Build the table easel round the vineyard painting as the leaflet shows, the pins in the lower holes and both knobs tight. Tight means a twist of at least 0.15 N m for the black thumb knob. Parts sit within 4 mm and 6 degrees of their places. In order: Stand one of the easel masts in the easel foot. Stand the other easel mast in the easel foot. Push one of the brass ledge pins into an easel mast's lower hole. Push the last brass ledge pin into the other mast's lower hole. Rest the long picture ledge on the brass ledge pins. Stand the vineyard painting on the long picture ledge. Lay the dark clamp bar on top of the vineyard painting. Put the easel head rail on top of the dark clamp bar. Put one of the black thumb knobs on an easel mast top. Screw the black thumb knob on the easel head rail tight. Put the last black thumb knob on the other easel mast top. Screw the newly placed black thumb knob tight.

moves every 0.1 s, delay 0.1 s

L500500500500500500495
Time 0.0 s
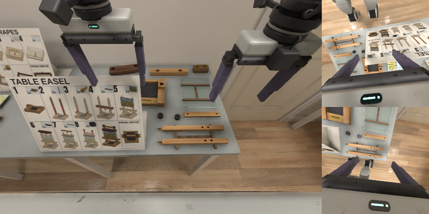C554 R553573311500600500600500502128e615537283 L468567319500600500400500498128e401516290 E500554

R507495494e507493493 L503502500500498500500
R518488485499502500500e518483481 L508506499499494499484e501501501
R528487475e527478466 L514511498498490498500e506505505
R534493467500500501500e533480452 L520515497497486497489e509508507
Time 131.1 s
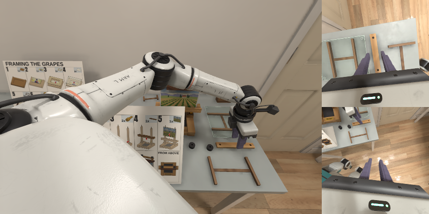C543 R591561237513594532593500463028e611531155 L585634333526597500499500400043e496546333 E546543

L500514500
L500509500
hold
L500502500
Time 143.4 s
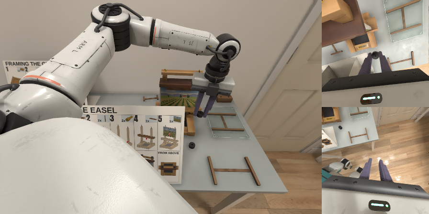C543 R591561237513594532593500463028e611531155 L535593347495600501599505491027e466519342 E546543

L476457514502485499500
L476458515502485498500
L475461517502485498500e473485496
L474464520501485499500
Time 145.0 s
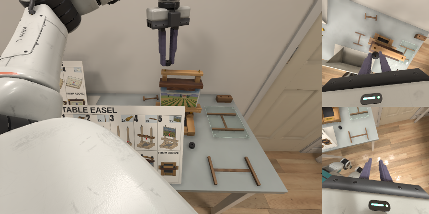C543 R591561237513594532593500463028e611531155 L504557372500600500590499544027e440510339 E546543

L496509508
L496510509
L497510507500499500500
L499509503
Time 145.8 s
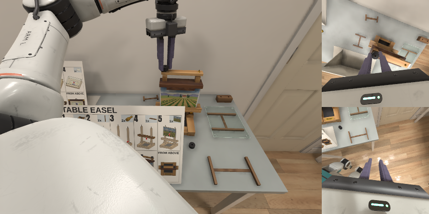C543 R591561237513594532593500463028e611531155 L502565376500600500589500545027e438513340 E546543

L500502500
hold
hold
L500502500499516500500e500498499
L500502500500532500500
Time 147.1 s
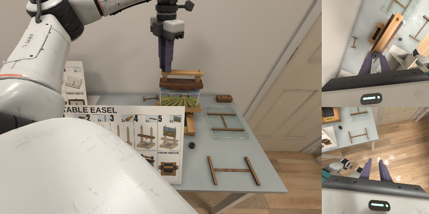C543 R591561237513594532593500463028e611531155 L502565376500600500542500409027e438515341 E546543

L500501501500553500500
L500501501500553500500
L500501500500553499500
L500501500500553499500
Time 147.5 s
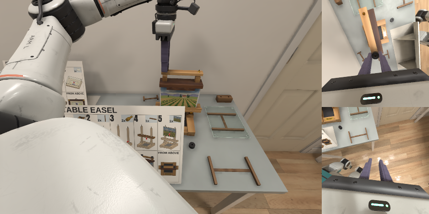C543 R591561237513594532593500463028e611531155 L502565376500600500455500411027e438516341 E546543

L501501500501552500500e499501500
L501501500501552500500
L501501500500553499500
L501501501500553499500
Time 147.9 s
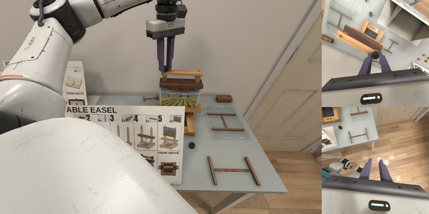C543 R591561237513594532593500463028e611531155 L502565376500600500408500460027e438517341 E546543

L501501501500553499500e499501500
L501501500500553499500
L501501500501553499500
L501501500500552499500
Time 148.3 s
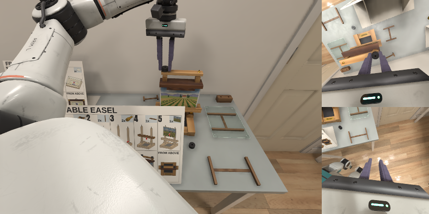C543 R591561237513594532593500463028e611531155 L502565376500600500407500538027e439518342 E546543

L501501500500546499500
L501501500500538499500
L500501500500522499500
L500501500500508499500
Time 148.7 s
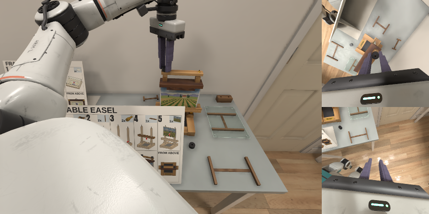C543 R591561237513594532593500463028e611531155 L502565376500600500441500581027e439519342 E546543

hold
hold
L501501500499499500515
L501501500499499500509e500497499
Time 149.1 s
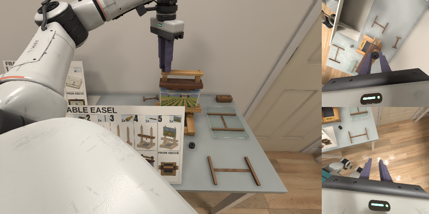C543 R591561237513594532593500463028e611531155 L502565376500600500441500581027e439519342 E546543

hold
hold
L500500500500497499500
L500500500500485500500
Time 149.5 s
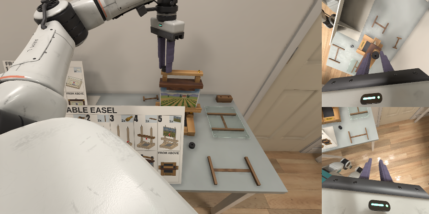C543 R591561237513594532593500463028e611531155 L502565376500600500440501580036e439519342 E546543

L500500500500470500500
L500500500500458500500
L500500500500452500500
L500500500500449500500e500496499
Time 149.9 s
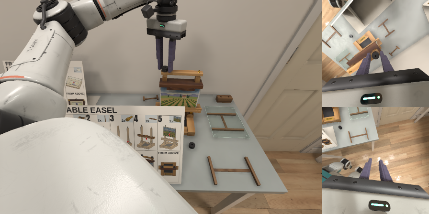C543 R591561237513594532593500463028e611531155 L502565376500600500406500534036e439519342 E546543

L500500500500448500500
L500499500500448499500
L500500500500448499500
L500500501500448500500e498496498
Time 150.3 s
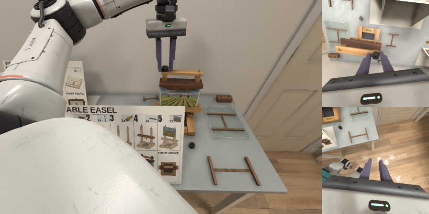C543 R591561237513594532593500463028e611531155 L503565376501600501414501449036e438518341 E546543

L500500500499448500500
L500499500499448500500
L500500500500448500500
L500501500500448500500
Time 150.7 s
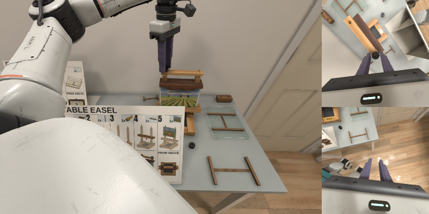C543 R591561237513594532593500463028e611531155 L502565376500600500466500406036e438516341 E546543

L500500500500448500500e499495498
L500500500500448500500
L500499500500449500500
L500500500500449500500
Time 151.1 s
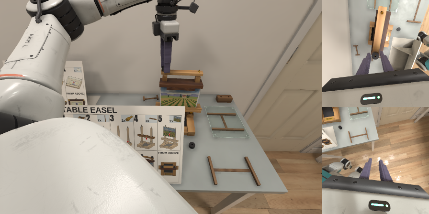C543 R591561237513594532593500463028e611531155 L502565376500600500542500409036e438515341 E546543

L500500500500448500500
L500500500500448500500
L500500500500448500500e499496498
L500500500500448500500
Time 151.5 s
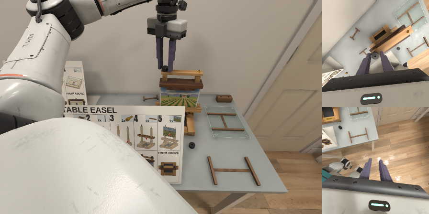C543 R591561237513594532593500463028e611531155 L502565376500600500597500475036e439514340 E546543

L500500500500448500500
L500500500500448500500
L500500500500448500500
L500500500500449500500e499495498
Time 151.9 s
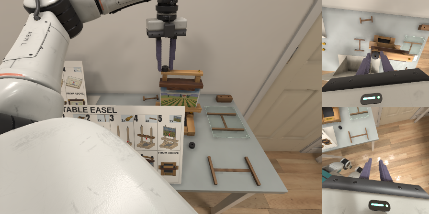C543 R591561237513594532593500463028e611531155 L502565376500600500586500550036e439513340 E546543

L500500500500449500500
L500500500500448500500
L500500500500448500500
L500500500500448500500
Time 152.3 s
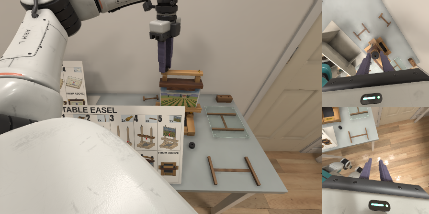C543 R591561237513594532593500463028e611531155 L502565376500600500535500594036e438512339 E546543

L500500500500450500500e500494498
L500500499499463500500
L500499499499477500500
L500500500500489500500
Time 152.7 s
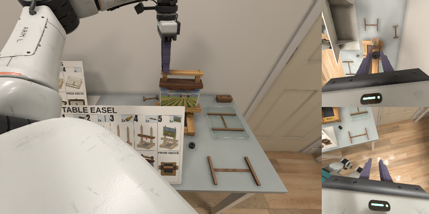C543 R591561237513594532593500463028e611531155 L502565376500600499479501598036e438510339 E546543

hold
hold
L500500500500500500464
hold
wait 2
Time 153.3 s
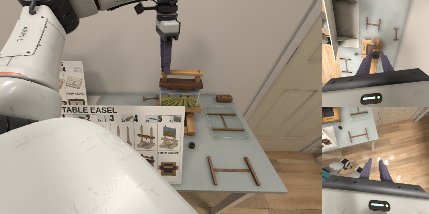C543 R591561237513594532593500463028e611531155 L502565376500600500476500597028e438510339 E546543

hold
hold
L500500500500503500500
L500500500500516500500
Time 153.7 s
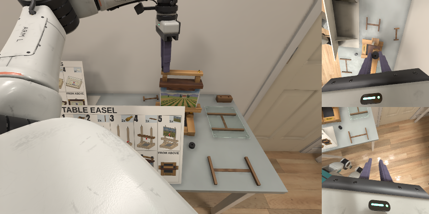C543 R591561237513594532593500463028e611531155 L502565376500600500481500598026e438510339 E546543

L500500500500531500500
L500500500500544500500
L500500500500551500500
L500500500500553500500
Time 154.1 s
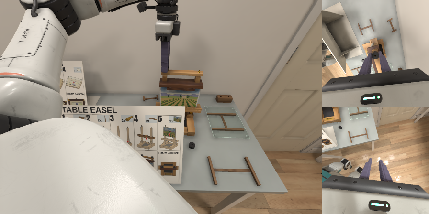C543 R591561237513594532593500463028e611531155 L502565376500600499547501588026e438512340 E546543

L500500500500554500500e500501500
L500500500500555500500
L500500500500555500500
L500500500500554499500
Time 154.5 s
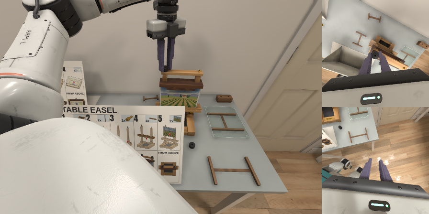C543 R591561237513594532593500463028e611531155 L502565376499600500593501536026e439513340 E546543

L500500500500554499500
L501500500500554499500e499500500
L501500500500554499500
L501500500500555499500
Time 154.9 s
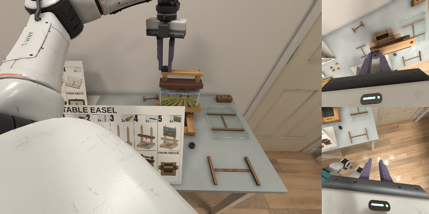C543 R591561237513594532593500463028e611531155 L502565376499600500585501448026e439514340 E546543

L500500500500555499500
L500500500500554499500
L500500500500554500500
L501500500500554500500e500500500
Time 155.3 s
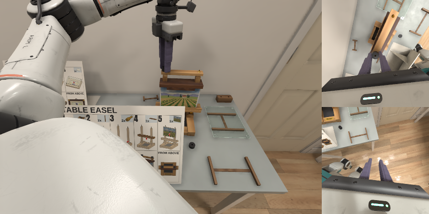C543 R591561237513594532593500463028e611531155 L502565376500600501520501402026e438516341 E546543

L501500500500554500500
L500500500500554500500
L500500500500555500500
L500500500500555499500
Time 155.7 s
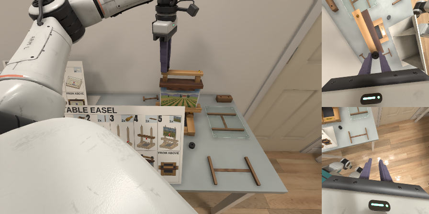C543 R591561237513594532593500463028e611531155 L502565376500600500450500413026e438517341 E546543

L501500500500554499500e499500500
L501500500500554500500
L501500500500554500500
L500499500500554499500
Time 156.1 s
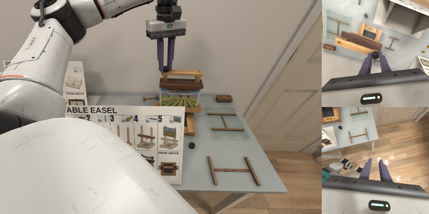C543 R591561237513594532593500463028e611531155 L502565376500600500403500477026e439518341 E546543

L500499500500555499500
L501499500500555499500e500501500
L501499500500553499500
L501499499500547499500
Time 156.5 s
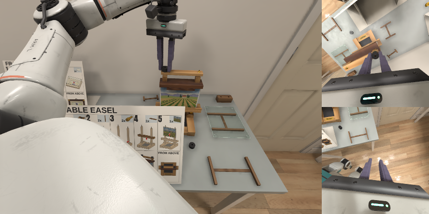C543 R591561237513594532593500463028e611531155 L502565376500600500422500562026e439518342 E546543

L500499499500539499500
L500499499500523499500
hold
hold
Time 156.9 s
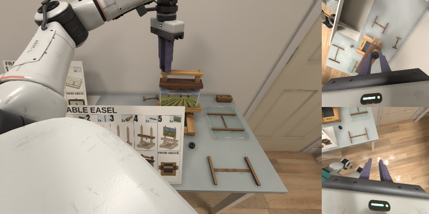C543 R591561237513594532593500463028e611531155 L502565376500600500442500581026e439519342 E546543

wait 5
L500498500500500499514
L500498500500500499510
hold
L500500499499500500500
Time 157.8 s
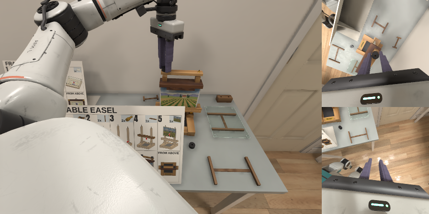C543 R591561237513594532593500463028e611531155 L502565376501600500442500581038e439519342 E546543

hold
hold
L500500500500492500500
L500500500500478500500e499496499
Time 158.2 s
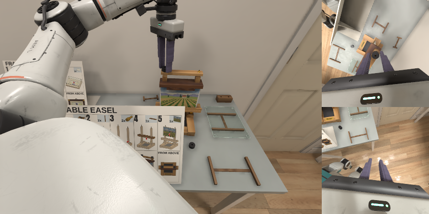C543 R591561237513594532593500463028e611531155 L502565375501600499438501578036e439519342 E546543

L500500500500464500500
L500500500500454500500
L500500500500450500500
L500500500500448500500
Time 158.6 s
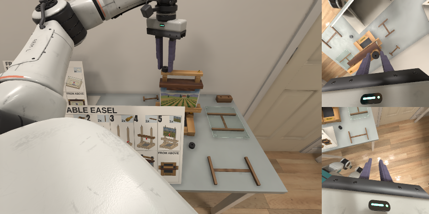C543 R591561237513594532593500463028e611531155 L502565375501600500406501535036e438518342 E546543

L500500500500448500500e500496499
L500500501499448500500
L500500501499448500500
L500500500500448500500
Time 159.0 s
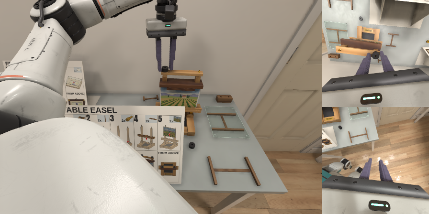C543 R591561237513594532593500463028e611531155 L502565376501600500409500459036e439517341 E546543

L500500499500448500500
L500500500500448500500e498496498
L500500500500449500500
L500500500500449500500
